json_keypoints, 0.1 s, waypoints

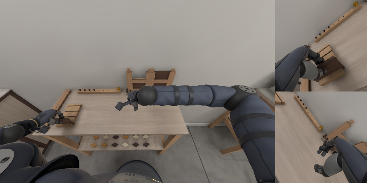R 419 103 171, 0 0 -100, 79 61 0, 31, tips 15 24 124, 24 70 125, 6 70 125, -10 40 66, -21 39 59. L 286 539 77, 19 5 -98, -95 -23 -20, 3, tips 15 -37 125, 24 -56 126, 7 -55 126, -10 -40 66, -21 -39 60. Base. Head 12 47. Camera 128 17 618, 67 14 -73, 21 -98 0
{"right": {"points": [418.0, 102.9, 291.4, 398.4, 87.1, 171.4, 438.8, 118.3, 171.5], "thumb": [15.0, 23.7, 124.5], "index": [24.1, 69.8, 125.3], "middle": [6.1, 69.9, 125.2], "ring": [-9.9, 39.9, 65.6], "little": [-21.5, 39.1, 59.4]}, "left": {"points": [262.7, 532.9, 194.7, 274.7, 536.0, 74.8, 297.0, 541.3, 79.4], "thumb": [14.8, -37.1, 125.2], "index": [23.9, -55.7, 125.9], "middle": [6.9, -55.3, 126.3], "ring": [-9.6, -39.8, 65.9], "little": [-21.3, -39.2, 59.6]}, "base": [0.0, 0.0, 0.000], "head": [0.209, 0.821]}

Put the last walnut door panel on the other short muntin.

{"right": {"points": [418.5, 103.5, 292.2, 399.0, 87.7, 172.1, 439.0, 119.3, 172.3], "thumb": [15.2, 23.3, 124.5], "ring": [-9.9, 40.0, 64.8], "little": [-20.9, 39.3, 58.2]}, "left": {"points": [262.7, 533.0, 196.7, 276.3, 536.4, 77.1, 295.4, 540.9, 81.1], "thumb": [15.7, -46.8, 121.5], "index": [23.1, -52.1, 124.2], "middle": [5.8, -50.7, 123.6], "ring": [-9.6, -39.8, 62.9], "little": [-21.3, -39.2, 56.5]}, "base": [0.0, 0.1, -0.001], "head": [0.211, 0.820]}
